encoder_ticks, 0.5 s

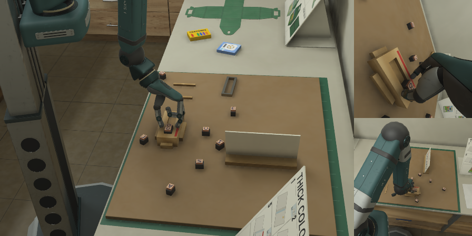R joints 41 56 133 -49 -39, 363 -274 62, -12 -39 -91, 98 -19 -5, 19, tips 15 23 124, 15 71 125, 7 43 72. Torso joints 841. Base. Camera 282 -1461 960, 7 80 -59, 99 -13 -6
2513,2690,3557,1485,1609,19,15,23,124,15,71,125,7,43,72,841,0,0,2048

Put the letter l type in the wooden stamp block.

2528,2672,3597,1429,1640,16,15,24,124,15,71,126,6,43,75,841,0,0,2048
